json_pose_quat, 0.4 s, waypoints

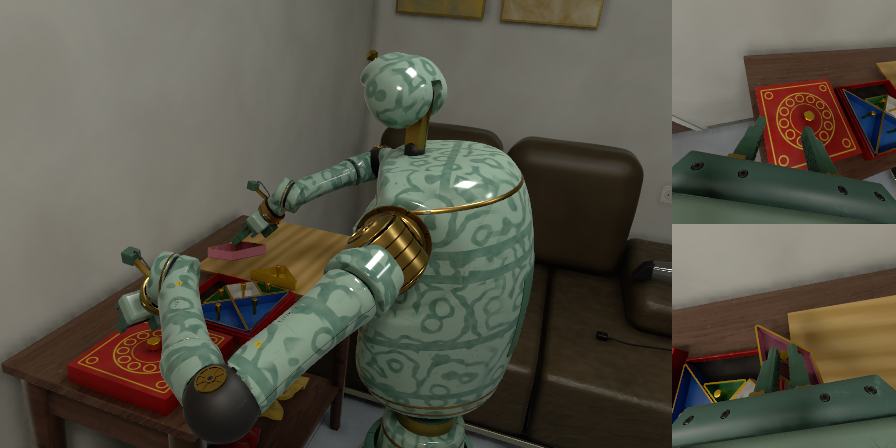R 574 -291 891, 70 -2 -71, -1 -100 1, 13. L 531 222 938, 61 -33 -72, -49 -87 -1, 50. Base. Camera -54 1014 1529, 24 -89 -37, -96 -29 6
{"right": {"position": [0.574, -0.291, 0.891], "rotation": [0.006, 0.925, -0.005, 0.379], "gripper": 0.013}, "left": {"position": [0.531, 0.222, 0.938], "rotation": [0.091, 0.896, -0.234, 0.366], "gripper": 0.050}, "base": [0.000, 0.000, 0.000]}

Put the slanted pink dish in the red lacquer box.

{"right": {"position": [0.569, -0.178, 0.888], "rotation": [-0.089, 0.898, 0.224, 0.369], "gripper": 0.000}}
